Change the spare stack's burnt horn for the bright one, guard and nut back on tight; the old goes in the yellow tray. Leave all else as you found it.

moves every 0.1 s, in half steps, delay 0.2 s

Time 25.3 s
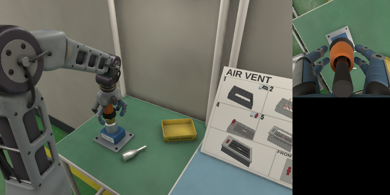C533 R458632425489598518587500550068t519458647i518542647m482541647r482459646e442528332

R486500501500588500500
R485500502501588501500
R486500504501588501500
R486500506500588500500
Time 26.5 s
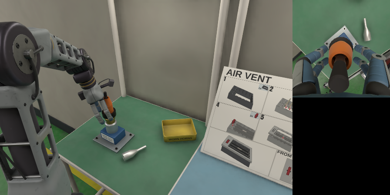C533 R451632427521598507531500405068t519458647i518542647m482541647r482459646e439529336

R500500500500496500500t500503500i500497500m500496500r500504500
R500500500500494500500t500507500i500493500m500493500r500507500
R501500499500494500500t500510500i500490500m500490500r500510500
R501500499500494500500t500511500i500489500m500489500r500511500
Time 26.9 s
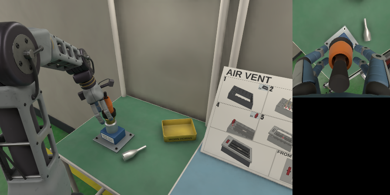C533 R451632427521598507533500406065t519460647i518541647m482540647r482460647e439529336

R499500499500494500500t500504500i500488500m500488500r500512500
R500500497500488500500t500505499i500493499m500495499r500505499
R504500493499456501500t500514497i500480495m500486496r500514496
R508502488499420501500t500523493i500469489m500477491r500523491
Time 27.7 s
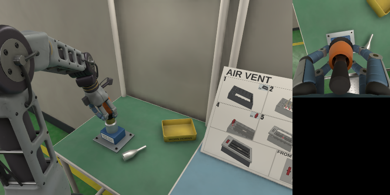C533 R453632425513598518581500441051t519467646i518534647m482507639r482494639e439528329

R514502496499412499500
R514500499499412499500
R516500501499412499500
R514502505499408499500
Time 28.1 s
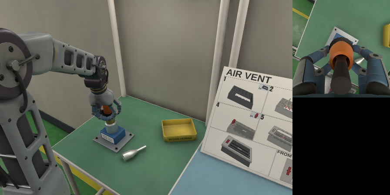C533 R456632424500598522600500501051t518467647i518534647m482506640r482494640e440528326

R513500506499404501500
R513500509499398501500
R512500514499392499500
R509500517500386497500
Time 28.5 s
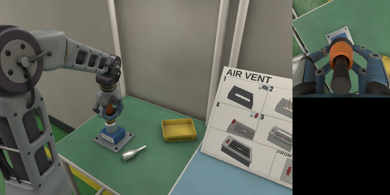C533 R459631426484598515570501571051t518468647i518534647m482506640r482494640e443529334

R505500521500384500500
R501500523500382500500
R497500521500380500500
R493500520500382500500
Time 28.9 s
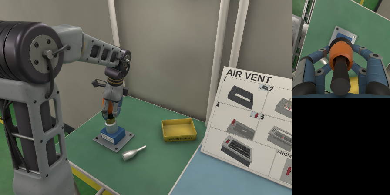C533 R461631429478598499494500600051t518467647i518534647m482506640r482494640e447531346

R488498519499382499500
R485498516499382499500
R481498512500382500500
R479498508500382500500
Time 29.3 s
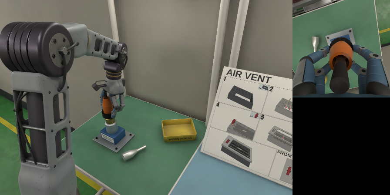C533 R459632432485598484426500568051t518467647i518534647m482506640r482494640e448534355

R478496504500382500500
R479496500500382500500
R478496494500382500500
R480494490501382499500t501526492i499463487m500494497r500506497
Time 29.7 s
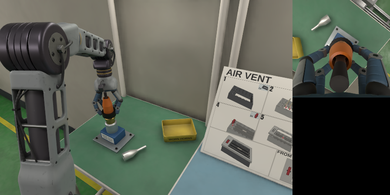C533 R456631433502598478401500487051t518467647i518534647m482506640r482494640e444535358

R482494487500382500500i499463487
R486492482499382499500i499463487
R490492481499382499500i499463487
R495492485501408499500i499464487
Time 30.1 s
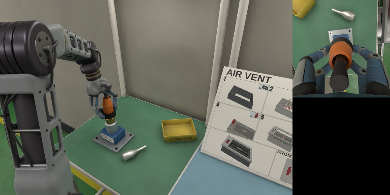C533 R452631431518598488446499416051t519467647i518534647m482506640r482494640e440532352

R497492492501454499500i499464487
Ri499463487
R500492500i499464487
Ri499464487
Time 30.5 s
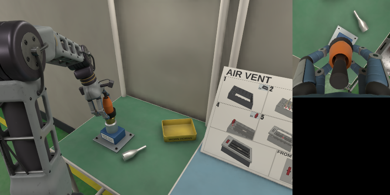C533 R451631429521598499496500400051t519467647i518534647m482506640r482494640e439530342

R500494500500502500500t500514497i499481496m500497499r500503499
R500494500500504500500t501500500i500499500m500499500r500501500
R500496500501506499500t500499500i500501500m500501500r500499500
R499498501500506497500
R499502501499506499500t499500500m500501500r500499500
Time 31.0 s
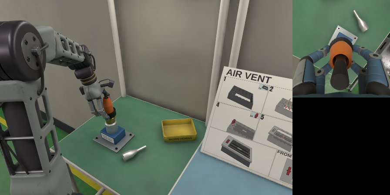C533 R451631429521598499494500400054t519466647i518535647m482507640r482493640e439530342

R500506500500506500500t500499500i500501500m500501500r500499500
R502504504500532500500t500495500i500504500m500505501r500495501
R505502512500574500500t500491499i500508499m500517504r500483504
R508502518500606500500t500489499i500510499m500527505r500473505
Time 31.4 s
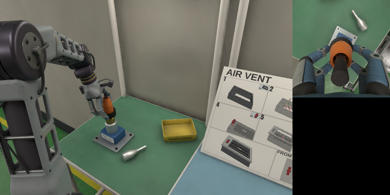C533 R451631429521598498490500400056t519464647i518536647m482508640r482492640e439530343

R511500518500616500500t500493500i500507500m500527505r500473505
R515500513500618500500t500499500i500502500m500519503r500481503
R518500510500618500500t500502500i500499500m500510501r500489501
R520500507500616500500t500503500i500497500m500505500
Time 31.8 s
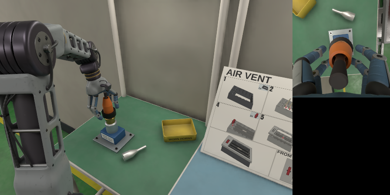C533 R453631432513598483422500437077t519453646i518546647m482534646r482466646e441533355

R521500503500616500500t500503500i500497500
R520500496501618499500t500503500i500497500
R518500492501618499500
R516500488500616500500
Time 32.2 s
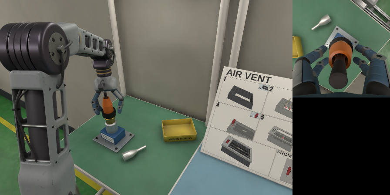C533 R457631433496598479402500518071t519457646i518543647m482541646r482459646e445535358

R516502485501616501500
R510500482501616501500
R507500480500618500500
R503500479500618500500
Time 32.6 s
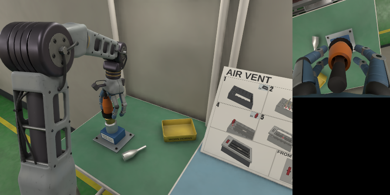C533 R460631431481598489451500587068t519458646i518542647m482541646r482459646e448533351

R497500479500616500500
R493500481500616500500
R490502481500614500500
R488500484500608500500
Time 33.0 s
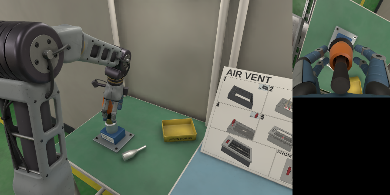C533 R460631427479598507534500594068t519458646i518542647m482541646r482459646e445529339

R485500489500602500500
R485500492501598499500
R486500495501592499500
R484500497500588500500
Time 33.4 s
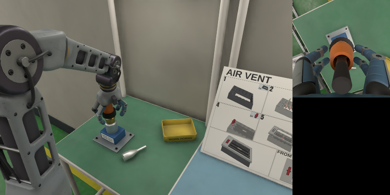C533 R458631425489598518587500550068t519458646i518542647m482541646r482459646e441528330

R484500499500588500500
R486498504501588501500
R486498506501588501500
R486500509500590500500
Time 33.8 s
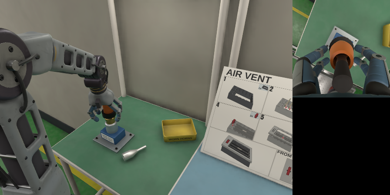C533 R455631424503598521599500486068t519458646i518542647m482541646r482459646e440528326

R488500511500592500500
R489500515501596501500
R491500513501594501500
R495500509500562500500
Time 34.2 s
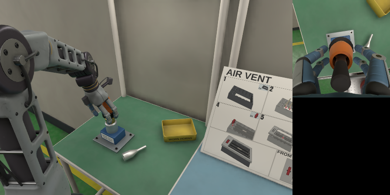C533 R452631426517598514563500423068t519458646i518542647m482541646r482459646e439528332

hold
R500500500
hold
Rt500502500i500498500m500498500r500502500
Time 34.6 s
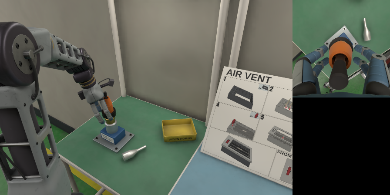C533 R452631427520598507531500405068t519458646i518542647m482541646r482459646e439529336

R500500500500498500500t500505500i500495500m500495500r500505500
R500500500500496500500t500508500i500492500m500491500r500509500
R500500500500494500500t500510500i500489500m500489500r500511500
R500500497500494500500t500511500i500488500m500488500r500512500
R500500497500494500500t500503499i500495499m500496499r500504499
